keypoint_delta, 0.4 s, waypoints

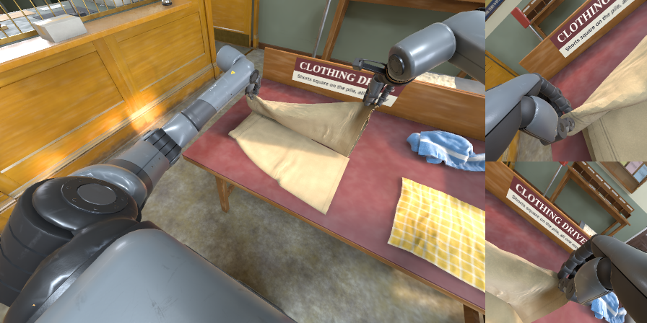R 377 332 500, 6 99 11, 50 -12 85, 0, tips 18 45 121, 25 59 125, 6 59 124, -13 52 121. L 39 445 706, 5 99 9, -50 10 -86, 1, tips 18 -43 121, 25 -61 125, 6 -60 124, -13 -54 121. Base. Head 31 51. Camera 584, 0 78 63, 100 0 0

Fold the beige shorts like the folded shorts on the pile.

R467529445516497526515492526t503522489i498482492m500491496r500500500 L480517468517497532512494523t503478489i499518493m500508497r500500500 B500500500
